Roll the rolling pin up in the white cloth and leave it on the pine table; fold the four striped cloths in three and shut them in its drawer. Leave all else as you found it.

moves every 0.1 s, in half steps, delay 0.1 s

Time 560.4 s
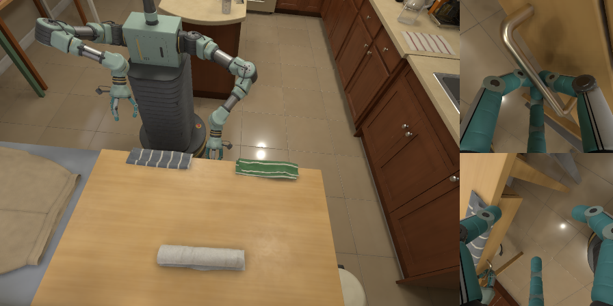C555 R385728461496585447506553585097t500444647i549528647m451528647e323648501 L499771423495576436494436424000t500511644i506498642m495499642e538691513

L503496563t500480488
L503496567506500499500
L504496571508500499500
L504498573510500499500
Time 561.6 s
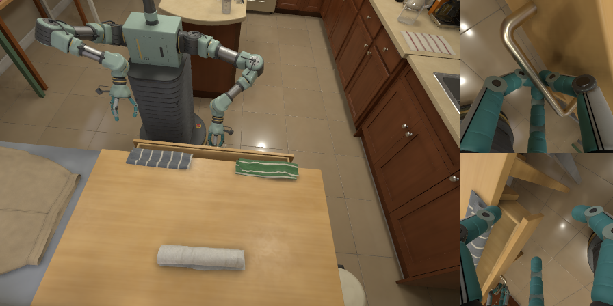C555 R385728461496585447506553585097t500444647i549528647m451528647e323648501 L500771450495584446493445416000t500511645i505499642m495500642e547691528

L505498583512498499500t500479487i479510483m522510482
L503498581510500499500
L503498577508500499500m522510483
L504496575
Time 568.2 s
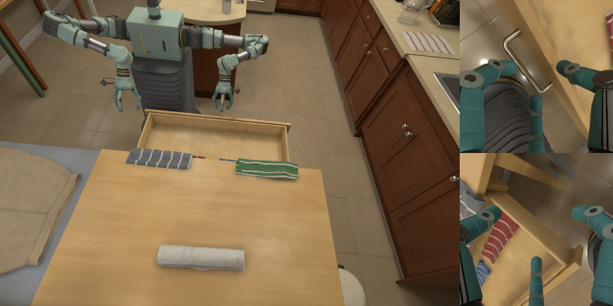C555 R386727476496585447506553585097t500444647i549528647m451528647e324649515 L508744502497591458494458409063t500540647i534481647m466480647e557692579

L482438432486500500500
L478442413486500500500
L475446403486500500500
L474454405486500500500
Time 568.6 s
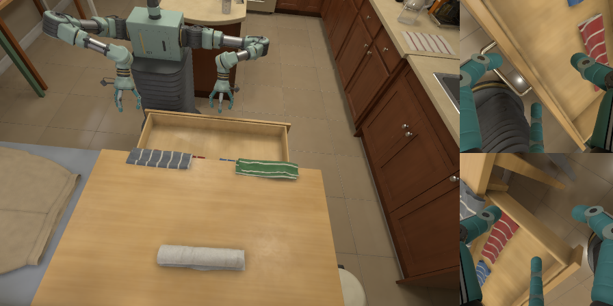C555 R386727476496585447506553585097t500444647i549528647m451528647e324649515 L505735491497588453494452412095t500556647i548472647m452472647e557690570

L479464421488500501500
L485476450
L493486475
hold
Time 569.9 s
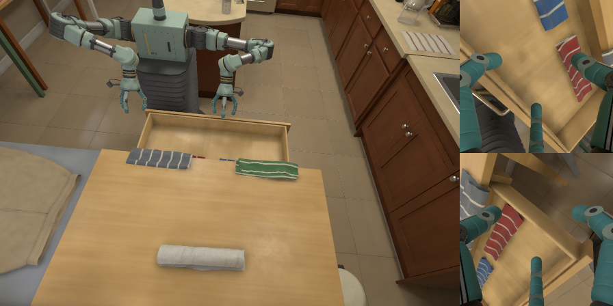C555 R397727474497585447506553585097t500444647i549528647m451528647e333649513 L513729475497585447493447415095t500556647i548472647m452472647e563687556

B508560499
B507557499
B506550500
B505540500
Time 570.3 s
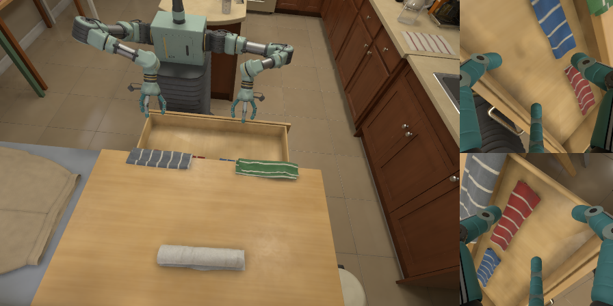C555 R421727468496585447506553585097t500444647i549528647m451528647e356649509 L537730470496585448494447415095t500556647i548472647m452472647e586687551

B504528500
B502513500
hold
hold
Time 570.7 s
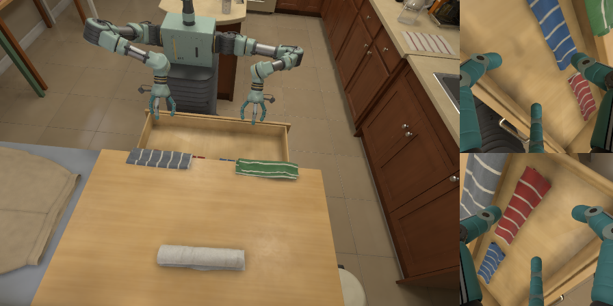C555 R430727466496585447506553585097t500444647i549528647m451528647e368649507 L547730468496585447494447415095t500556647i548472647m452472647e598686548

hold
hold
hold
hold
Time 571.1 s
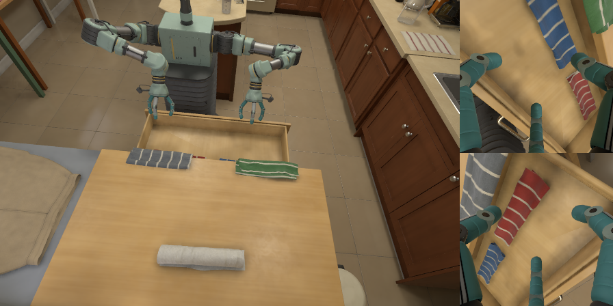C555 R429727467496585447506553585097t500444647i549528647m451528647e368649506 L546730469496585447494447415095t500556647i548472647m452472647e598687549

hold
hold
R494498501 L472496501
R492498499 L446498498
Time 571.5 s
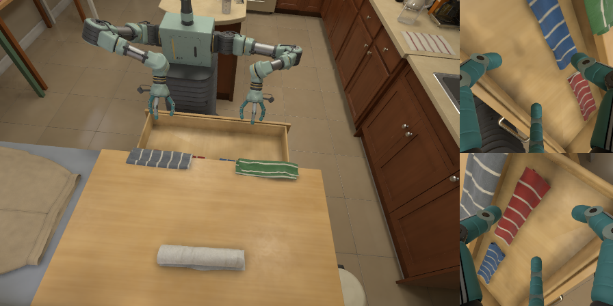C555 R430727467496585447506553585097t500444647i549528647m451528647e368649506 L546730468496585447494447415095t500556647i548472647m452472647e598687548

R488498497 L406498491
R483500494498500500500 L377498488498500500500
R479500492 L357498484
R479500490 L351498485e419474358
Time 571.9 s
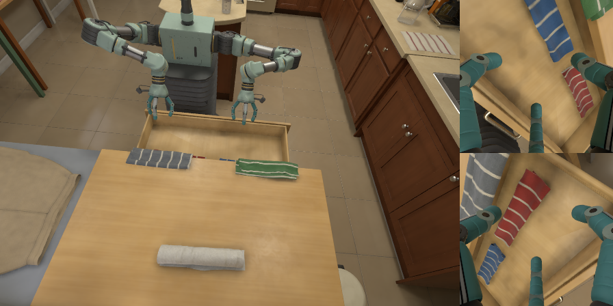C555 R428728466496585447506553584097t500444647i549528647m451528647e366649507 L530730466496585447494447416095t500556647i548472647m452472647e592684533

R479500488498500500500 L353498483e409474361
R481500486 L359498482498500500500e402472370
R482502484 L365500481
R482502482498500500500 L369500479498500502500
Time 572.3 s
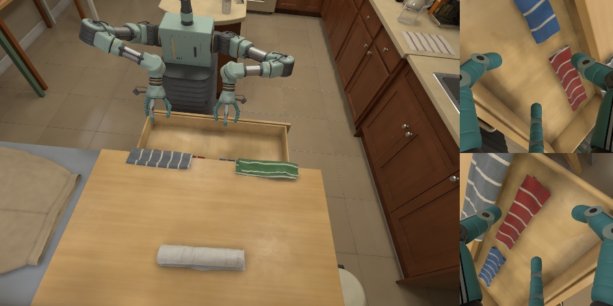C555 R425728464496584446506554584097t500444647i549528647m451528647e365650507 L510730464496584447494446416095t500556647i548472647m452472647e582681517

R482504480 L376502478
R482504480496500500500 L382502477496500502500
R482506480 L388502475
R484506478 L394500474
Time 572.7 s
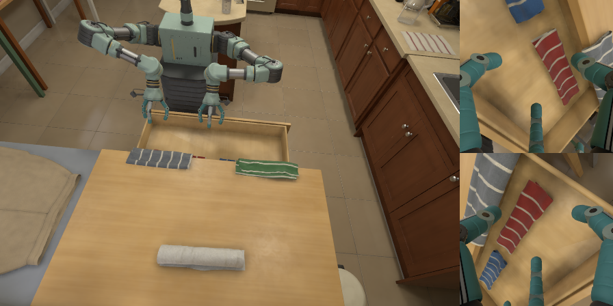C555 R423729460496584445506555584097t500444647i549528647m451528647e362651508 L491731459496584446494445416095t500556647i548472647m452472647e565678501

R485506476 L402502473
R487506474498500500500 L411502472
R489506473 L419504471498502500500
R489508473 L425504469
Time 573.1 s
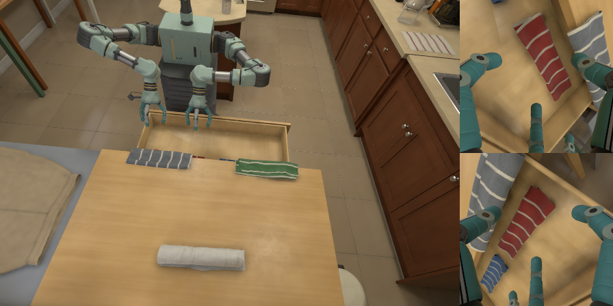C555 R420730456496583445506555583097t500444647i549528647m451528647e361653508 L476732455496583445494445417095t500556647i548472647m452472647e549678491

R491508471498500500500 L433504468496500500500
R491510471 L442504465
R491510471496500500500 L452504464
R491510469 L460506463498500502500
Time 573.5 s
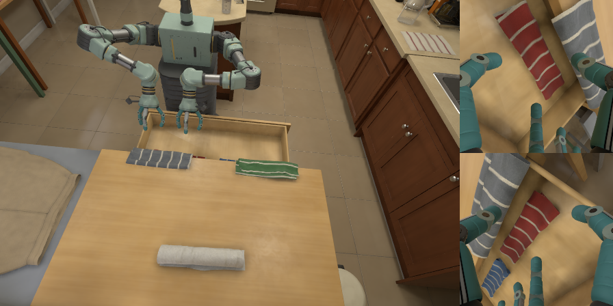C555 R419732451496583444506556583097t500444647i549528647m451528647e360656507 L465733449497583444494444417095t500556647i548472647m452472647e538679487

R493510469 L470506464
R496510467 L478506463498502502500
R498514468498502502500e511514487 L484508460496502502500
R498518464496502502500e514518485 L491514459
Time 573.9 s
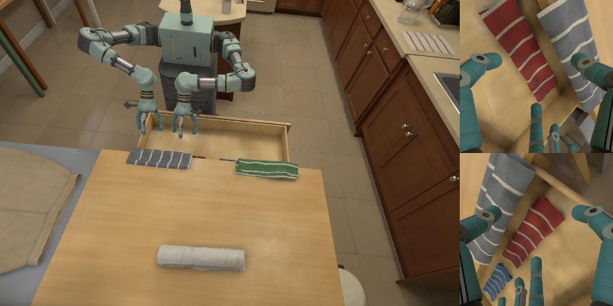C555 R418734446497582443506557582097t500444647i549528647m451528647e360658506 L460734443496582443494443418095t500556647i548472647m452472647e533681485

R498526462e516526482 L495524455496500500500
R497532455496500500500e512536479 L497534453496500500500e486520496
R495538453496500500500 L497538453496500500500e486512496
R495538451 L497538453496500502500
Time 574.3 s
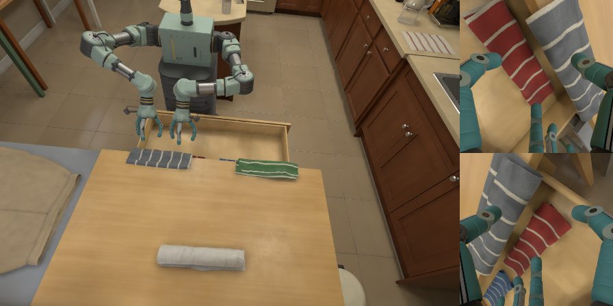C555 R417738439496581442506558581097t500444647i549528647m451528647e362661503 L459738436496581442494442419095t500556647i548472647m452472647e531684484

R497534453496500500500 L497534455496500502500
R497524455 L497526457496500502500
R499516460496500502500 L499516460
R496510461 L498510462496500500500
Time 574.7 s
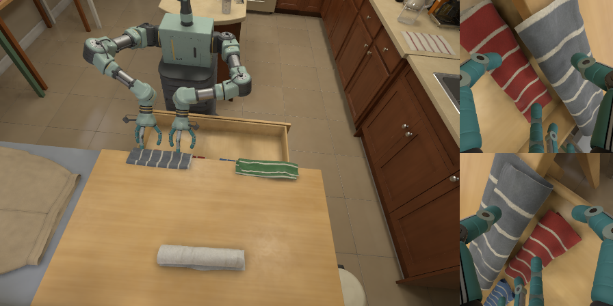C555 R417744431496580440506560580097t500444647i549528647m451528647e364668500 L459744428495580440494440420095t500556647i548472647m452472647e528687483

R498506464 L498506464
R496502465498500500500 L496504465
R498502468 L498504468
R498502468498500500500 L497502470
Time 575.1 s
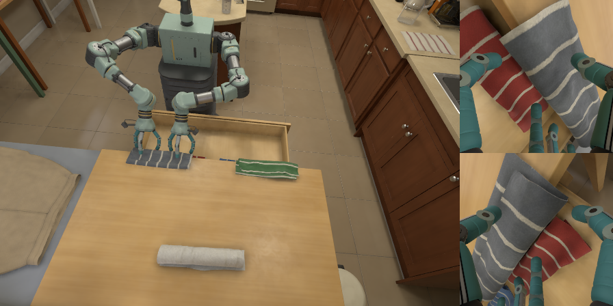C555 R416745425496580440506560579097t500444647i549528647m451528647e366671499 L458745421496579439494439421095t500556647i548472647m452472647e526689483

R499502470e519510488 L499500472498500500500
R499500472 L499500474
R498498478498500500500 L498498478
R498498482 L498498484
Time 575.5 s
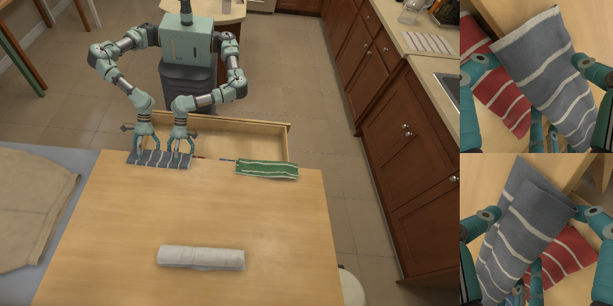C555 R416746420495579439506561579097t500444647i549528647m451528647e368672498 L458746417496579439494439421095t500556647i548472647m452472647e524690483

L499498490
hold
hold
hold
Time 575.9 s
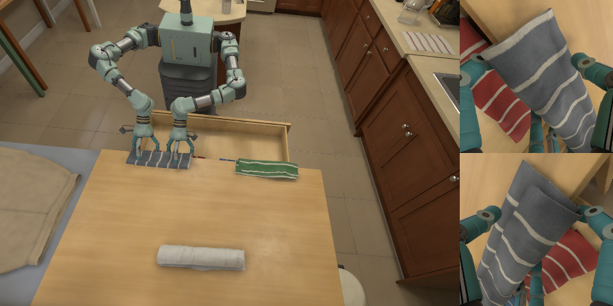C555 R416746418496579439506561579097t500444647i549528647m451528647e369672497 L458746415496579439494439421095t500556647i548472647m452472647e523690482

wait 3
L502496502
hold
hold
R502496504t500502500i497498500m503498500 Lt500497500i497502500m502501500
R502494504t500509499i488493499m513493499 L502494504t500491499i489506499m510506499
R502492504t500504500i496498500m504498500 L502492504t500495500i496502500m503502500
R502492504502500500500t500502500i496498500m504498500 L501492506502500500500t500497500i496502500m504502500
R501492506t500501500i498499500m502499500 L501492506t500488499i486508498m514508498
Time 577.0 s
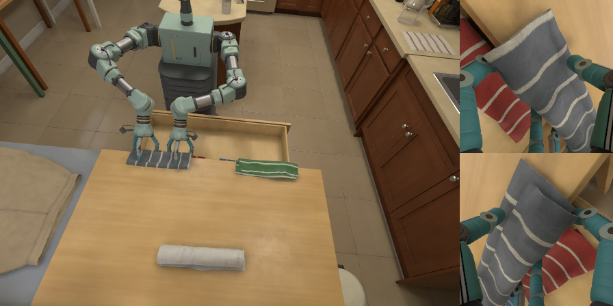C555 R416746418496579439506561579083t500449646i542525647m458524647e369672497 L458745415496579439494439421082t500550646i542476646m457475647e523690482

R501492506t500507500i491495499m509494499 L501492506t500497500i496503500m504503500
R501492506502500500500t500505500i497498500m503498500 L502490504502500500500t500488498i485509497m515509497
R499490506t500505500i497498500m503498500 L502490504502500500500t500500501i500500501m500500501
R500490504502500500500i497498500m503498500 L502490504i503499501m498499501
